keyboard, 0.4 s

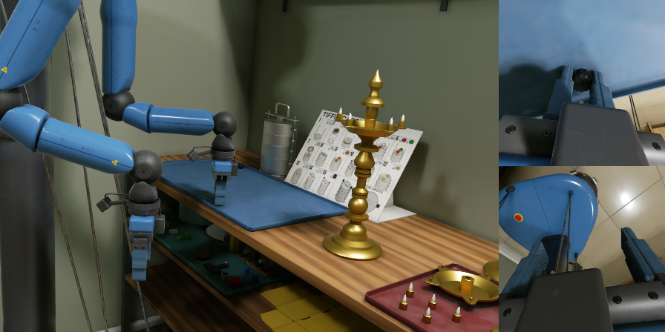R -199 493 1011, 0 100 0, 11 0 -99, 94. L -51 447 1380, 0 100 0, 11 0 -99, 24. Base. Camera 1308, 2 24 97, 100 -8 0

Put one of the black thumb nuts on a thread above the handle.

L> d1 r12 w1 x10
